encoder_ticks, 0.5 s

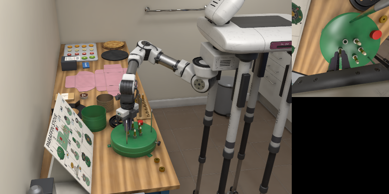R joints 43 107 -92 117 -76 81 -57, 652 124 893, 0 0 -100, -77 -64 0, 9. Torso joints 581. Base. Camera 802 1393 1768, -16 -86 -48, -98 18 1
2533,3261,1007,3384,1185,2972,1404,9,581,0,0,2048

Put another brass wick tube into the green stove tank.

2531,3255,996,3387,1174,2964,1408,22,581,0,0,2048
